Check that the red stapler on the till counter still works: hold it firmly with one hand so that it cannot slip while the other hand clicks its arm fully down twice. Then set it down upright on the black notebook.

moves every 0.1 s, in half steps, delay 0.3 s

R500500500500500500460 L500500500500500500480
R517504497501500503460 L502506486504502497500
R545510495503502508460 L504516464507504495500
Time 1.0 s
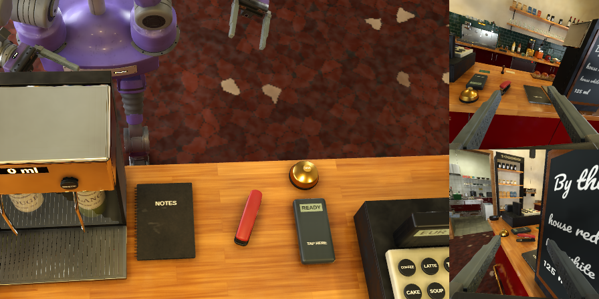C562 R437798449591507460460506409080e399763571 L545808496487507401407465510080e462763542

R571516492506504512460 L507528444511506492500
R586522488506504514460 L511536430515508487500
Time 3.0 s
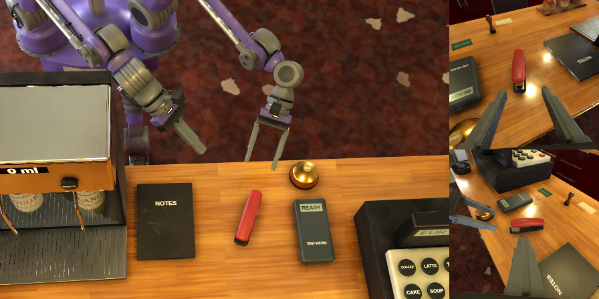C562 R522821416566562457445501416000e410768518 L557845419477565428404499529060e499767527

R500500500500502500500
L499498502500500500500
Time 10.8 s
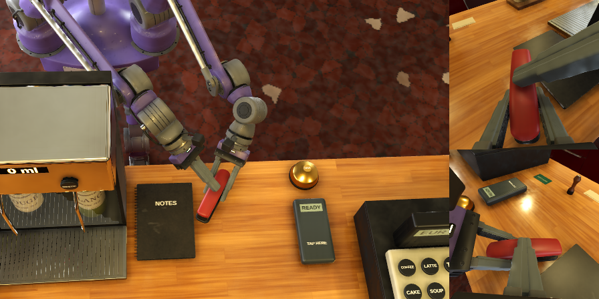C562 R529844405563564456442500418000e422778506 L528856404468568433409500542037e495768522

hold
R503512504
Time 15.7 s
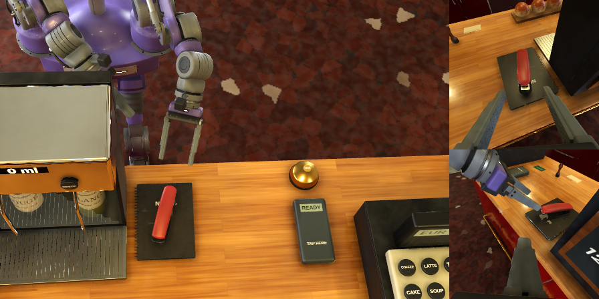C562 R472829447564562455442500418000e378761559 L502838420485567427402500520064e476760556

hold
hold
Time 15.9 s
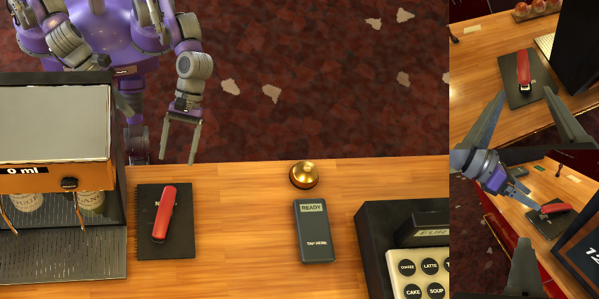C562 R472829447564562455442500418000e378761559 L502838420485567427402500520064e476760556

hold
hold
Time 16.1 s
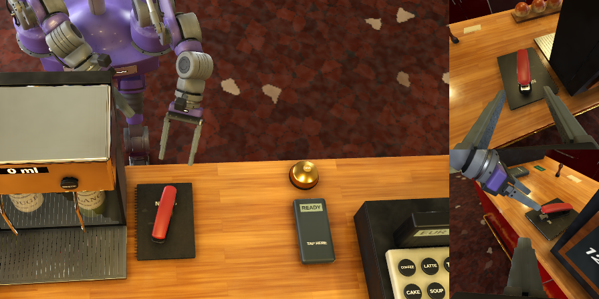C562 R472829447564562455442500418000e378761559 L502838420485567427402500520064e476760556

hold
hold
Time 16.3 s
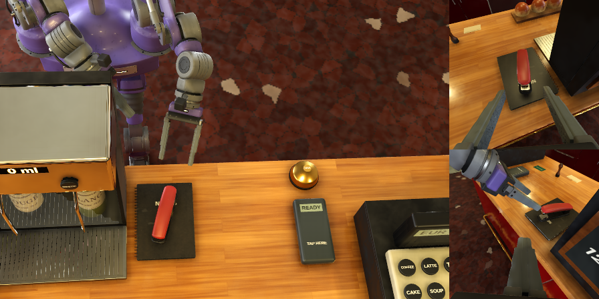C562 R472829447564562455442500418000e378761559 L502838420485567427402500520064e476760556

done
